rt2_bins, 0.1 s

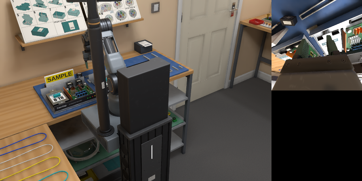R 561 -64 985, -2 -1 -100, -27 -96 1, 54. Base. Camera -1031 608 1810, 72 -46 -52, -55 -83 -2

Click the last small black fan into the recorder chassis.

0 138 140 129 128 125 115 108 128 128 128
